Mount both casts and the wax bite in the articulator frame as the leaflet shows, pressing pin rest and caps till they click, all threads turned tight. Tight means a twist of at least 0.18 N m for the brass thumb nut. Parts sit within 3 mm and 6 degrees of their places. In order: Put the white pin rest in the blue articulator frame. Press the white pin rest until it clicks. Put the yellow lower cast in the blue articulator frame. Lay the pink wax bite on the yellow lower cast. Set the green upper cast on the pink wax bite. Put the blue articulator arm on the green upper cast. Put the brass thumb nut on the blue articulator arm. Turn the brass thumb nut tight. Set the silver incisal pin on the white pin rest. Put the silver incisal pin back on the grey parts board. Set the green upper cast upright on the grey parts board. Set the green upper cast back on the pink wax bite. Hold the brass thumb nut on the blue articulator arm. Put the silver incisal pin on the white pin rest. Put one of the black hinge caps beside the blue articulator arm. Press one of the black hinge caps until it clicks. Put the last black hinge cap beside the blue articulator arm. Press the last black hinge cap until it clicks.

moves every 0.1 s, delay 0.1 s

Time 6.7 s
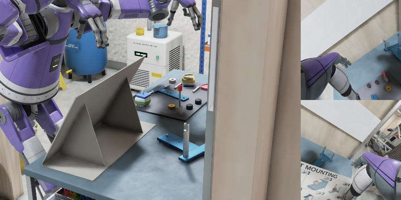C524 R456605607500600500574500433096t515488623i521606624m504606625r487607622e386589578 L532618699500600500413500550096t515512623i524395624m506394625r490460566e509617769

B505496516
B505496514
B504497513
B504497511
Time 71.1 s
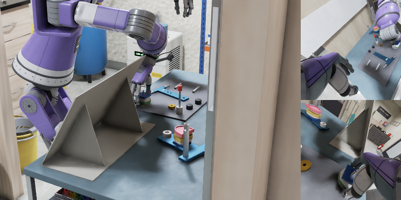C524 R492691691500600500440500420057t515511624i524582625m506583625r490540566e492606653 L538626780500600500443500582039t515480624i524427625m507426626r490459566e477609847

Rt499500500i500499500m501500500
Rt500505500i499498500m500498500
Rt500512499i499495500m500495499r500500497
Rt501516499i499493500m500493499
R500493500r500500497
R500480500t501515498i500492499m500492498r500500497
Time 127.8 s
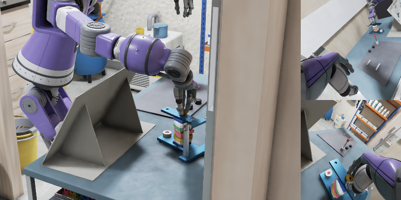C524 R526664605500600499548501587017t515531623i523564624m505563625r490540561e452607614 L538626780500600500443500582039t515480624i524427625m507426626r490459566e477609847

R499503500500548500500r500501497
R499503500500549499500t503529488m500486494
R500503500500547499500t502526490i498487496m500487495r500501498
R500503500500545499500t502524491i498488497m500488495r500501498
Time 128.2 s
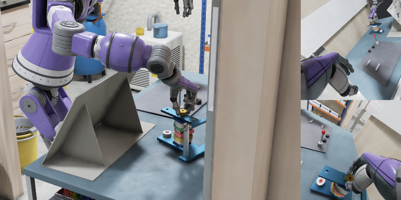C524 R525664606499600499592501539017t515531623i523564624m506563625r490541558e434604608 L538626780500600500443500582039t515480624i524427625m507426626r490459566e477609847

R500503500500541500500t502522492i499489497m500489496
R500503500501540500500t502520493i499491497m500490496r500501499
R500503500500540500500t502518494m499491496r500501499e495494499
R500503500500540500500t501516495i499493498m499492497
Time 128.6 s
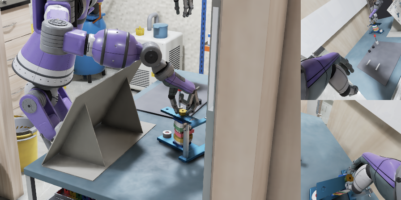C524 R525664606500600500599501483018t515530624i524564624m507563625r490542556e428602607 L538626780500600500443500582039t515480624i524427625m507426626r490459566e477609847

R501503500499544500500m499491497
R501503499499549500500t502520493i499491497m500490496
R500503499499553500500t503521493
R500503499499554501500m500489496
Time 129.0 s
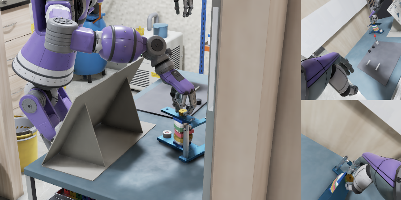C524 R526664606501600501568500426018t514530623i524564624m506563625r490543556e435602608 L538626780500600500443500582039t515480624i524427625m507426626r490459566e477609847

R501503499499555501500t503523492i498490497m499488495
R501502499499554501500e546501517
R500503499499554501500
R500503499500554501500
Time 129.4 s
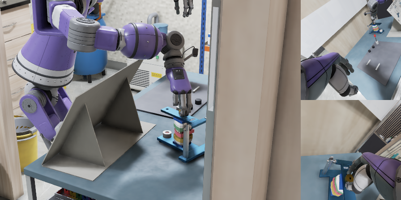C524 R526664606501600501508500400018t515530624i523564624m506563625r490543556e449603612 L538626780500600500443500582039t515480624i524427625m507426626r490459566e477609847

R499503500500554501500
R499502500500553502500e541506528
R500502500500546502500t503522492m500490496
R500502500499536501500
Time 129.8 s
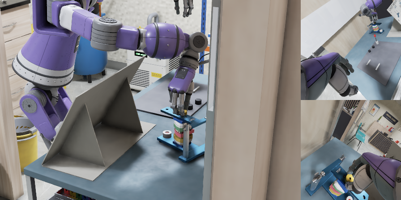C524 R526665606501600500433501426018t515530624i523564624m505563625r490543556e469605624 L538626780500600500443500582039t515480624i524427625m507426626r490459566e477609847

R499502500499522501500
R499502500500510501500
R499502500
hold
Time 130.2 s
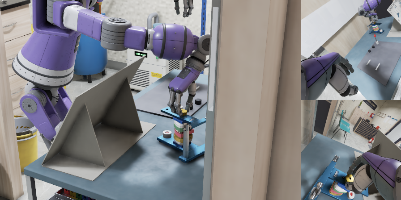C524 R526665606501600500419500441018t515530623i523564624m506563625r490543556e473607627 L538626780500600500443500582039t515480624i524427625m507426626r490459566e477609847

hold
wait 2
R499502500500497501500t501513497i499494499m500494498
R500501500500493501500t500502500i500499500m500499500
R500500499500485501500t500499500i500501500m500501500
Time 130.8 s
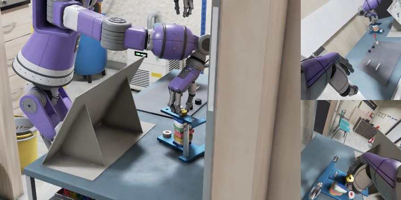C524 R526665606500600499421500439018t515530624i523564625m506563625r490543556e472606627 L538626780500600500443500582039t515480624i524427625m507426626r490459566e477609847

R500500499500476501500t499499500i500501500m500502500
R500500499500463500500t499498500i500502500m500502500e475492479
R500500500501453500500t500498500i500502500m500503500
R499500500501446500500t500496500i500504500m500504500
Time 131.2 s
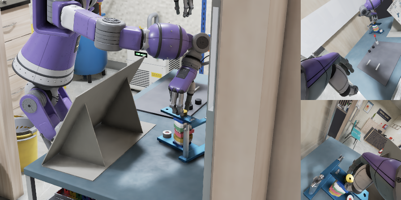C524 R526665606500600499451500413023t515528624i523566625m506565625r490543556e463604619 L538626780500600500443500582039t515480624i524427625m507426626r490459566e477609847

R499500500500445500500i500502500
R499500499500446500500t500497500m500503500r500498504e455494478
R500500500500445500500i500501500r500499505
R500500500500445500500m501502500r500499505
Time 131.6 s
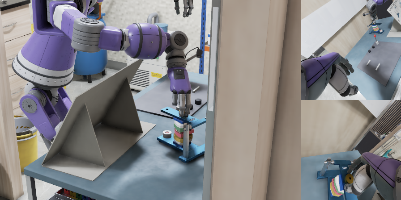C524 R526665606500600500526500404030t515524624i523569625m506569625r490542558e445602611 L538626780500600500443500582039t515480624i524427625m507426626r490459566e477609847

R499500499500447500500r500499506
R499500498501448500500i500501500r500499505
R500499499501451500500r500499504
R500500499501455500500
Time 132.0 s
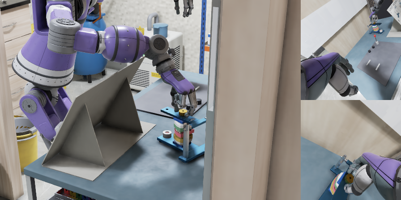C524 R525665606499600499585501447032t515523624i523570625m507571625r490540564e430602607 L538626780500600500443500582039t515480624i524427625m507426626r490459566e477609847

R500500498501458499500r500500501
R501500498501461499500e500497500
R501499498501462500500
R502499498501462500500
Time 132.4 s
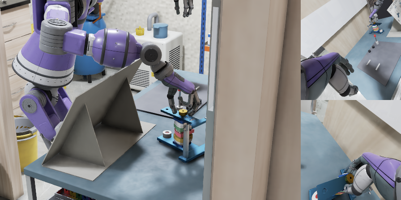C524 R525665606500600499600501503032t515523624i523571625m507571625r490540566e430602607 L538626780500600500443500582039t515480624i524427625m507426626r490459566e477609847

R501501499501459500500
R501500500500453500500
R500500500500449500500
R500500500500447500500
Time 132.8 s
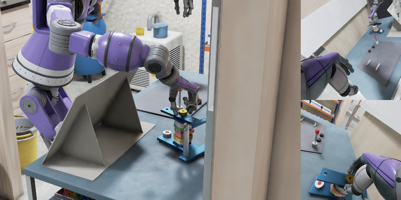C524 R525664605499600499580501560032t515523624i523571625m507571625r490540566e442605610 L538626780500600500443500582039t515480624i524427625m507426626r490459566e477609847

R500500500500450500500
R501500500500457500500
R500501501500468501500
R499500501500481501500
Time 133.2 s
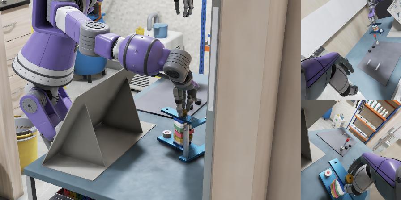C524 R526664605501600500533499594032t515523624i523571625m507571625r490540566e459607617 L538626780500600500443500582039t515480624i524427625m507426626r490459566e477609847

R499500500499492501500
hold
hold
R500500500t500501500i500499500m500498500
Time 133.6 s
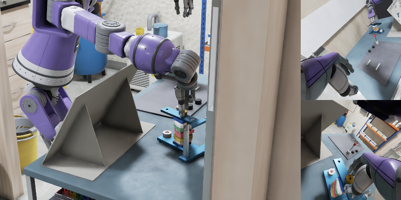C524 R525665605501600500517500599032t515523624i523571625m507571625r490540566e468608624 L538626780500600500443500582039t515480624i524427625m507426626r490459566e477609847

Rt500504500i500496500m500495500
hold
Rt500504500i500496500m500495500
Rt500503500i500496500m500496500
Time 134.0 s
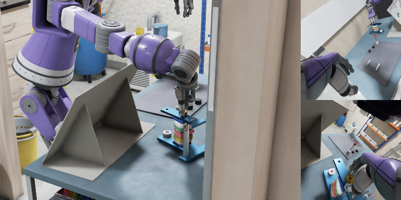C524 R526665605500600500517500599026t515526624i523568625m507567625r490540566e468608623 L538626780500600500443500582039t515480624i524427625m507426626r490459566e477609847

Rt500503500
Rt501512497i499496499m499494498r500500499
Rt502524492i499490497m499489495r500500497
R500500500500501500500t503528489i498488496m499487494
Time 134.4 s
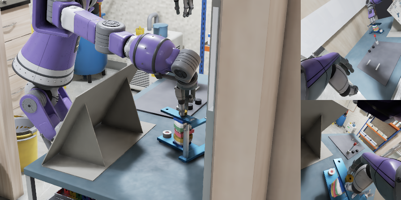C524 R526665605500600500517500599019t515530624i523564625m506564625r490540565e468608623 L538626780500600500443500582039t515480624i524427625m507426626r490459566e477609847

R500501500500509500500t502524491i499490496m500488494r500500497
R500502500500521500500i498488497m500486495r500500497
R499502499500534500500i499489497
R499502499500545500500t502525490i498488496m499485494r500500497e440494469
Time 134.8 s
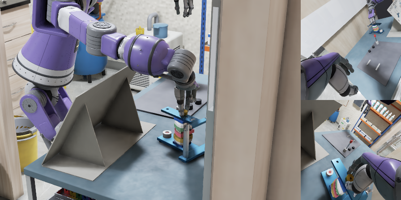C524 R526665606500600499542501591018t515531623i524563625m507565625r490540561e455608615 L538626780500600500443500582039t515480624i524427625m507426626r490459566e477609847

R499503499500550500500
R499503499500553500500t502522493i498490497m499487495r500501497
R500503499500551499500t502519494i499492498m499488496
R500503499500546499500t502518494m500489496r500501498
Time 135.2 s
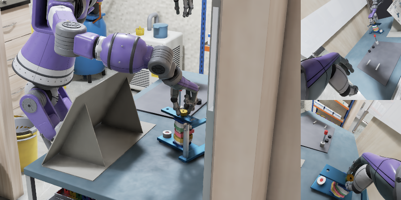C524 R526665606499600499587501550018t515531624i523563625m506564625r490541558e439605609 L538626780500600500443500582039t515480624i524427625m507426626r490459566e477609847

R499503499500542499500t502515495i499494498m500491497r500501498
R499503499500540500500t501512496i499495498m500492497
R500503499500540500500t501512497r500501499
R500503499500541500500t501515496i499494499m499491497
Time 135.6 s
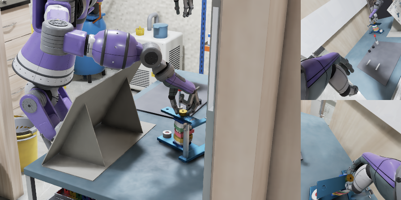C524 R526665606499600500600501493018t515530624i524563625m506564625r490542556e429603607 L538626780500600500443500582039t515480624i524427625m507426626r490459566e477609847

R500503499500544500500t502520494i499492498m499489496e509498501
R500503499500548500500t502521493
R500503499499552500500t502519494
R500503499499555500500t502517495i498493498
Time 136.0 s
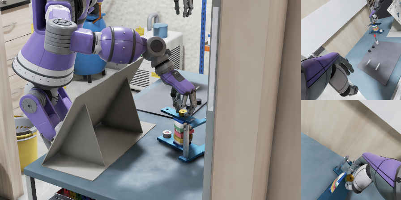C524 R526665606500600501570500429018t515531624i524563625m506564625r490543556e435603608 L538626780500600500443500582039t515480624i524427625m507426626r490459566e477609847

R500503499499556501500t502516495m500490496e544501513
R500503499499557501500i498494498
R499502499499556501500t502516495i499494498
R499503500500557501500
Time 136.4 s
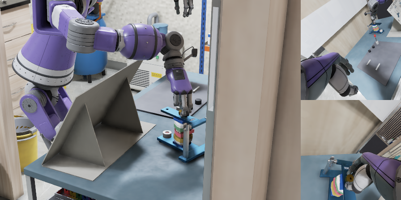C524 R526665606501600500500500400018t515530624i523563625m506564625r490543556e453604614 L538626780500600500443500582039t515480624i524427625m507426626r490459566e477609847

R499502500500556502500e545506527
R499502500500556502500
R499502501499547501500
R499502501499537501500t502518494i499493498
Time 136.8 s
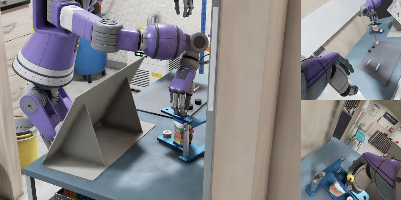C524 R526665606501600500433501426018t515530624i523563625m506564625r490543556e469607624 L538626780500600500443500582039t515480624i524427625m507426626r490459566e477609847

R499502501500522501500
hold
hold
hold
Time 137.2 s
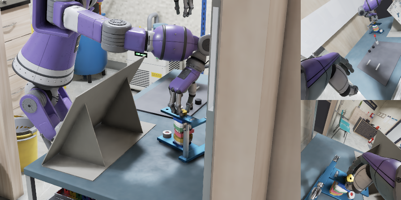C524 R526665606500600500420500440018t515530624i524563625m506564625r490543556e473608627 L538626780500600500443500582039t515480624i524427625m507426626r490459566e477609847

hold
R499500501
R499498501
R499497501500494500500
R499498500500489500500t501515496i499494499m500491497
R499498500500485500500t501516495i499493498m500490496
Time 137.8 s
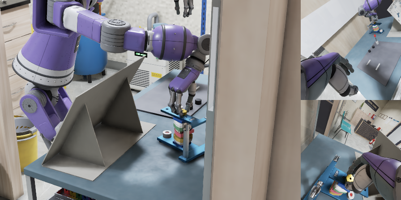C524 R526664606500600500424500435018t516530624i524563625m506564625r490543556e471608626 L538626780500600500443500582039t515480624i524427625m507426626r490459566e477609847

R499499500500486500500e490494491
R500500501500491500500t500512496i499495498m499492497r500501500
Rt500509498i499497499m499494498
R500500500t500508498
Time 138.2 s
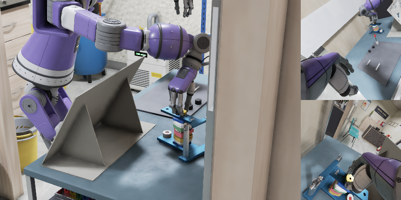C524 R526665606500600500434500425019t516530624i524564625m506564625r490543556e468606624 L538626780500600500443500582039t515480624i524427625m507426626r490459566e477609847

Rt500509498
Rt500510497
hold
R500500501500499500500t500508498i499497499m500495498
R500500501500497500500t500502500i500499500m500498500
R500500500500494500500t500499500i500501500m500501500
R500500500500486500500t500499500i500501500
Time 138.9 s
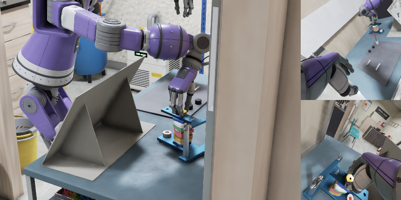C524 R526665606500600500436500423021t516529624i524564625m506565626r490544556e468606623 L538626780500600500443500582039t515480624i524427625m507426626r490459566e477609847

R500500500500476500500t500498500i500502500m500502500
R500500499500462500500t500498500i500502500m500503500
R500500499500451500500t500495500i500505500m500506500r500499502
R499500499500444500500t499496500i500504500r500499505e455492475
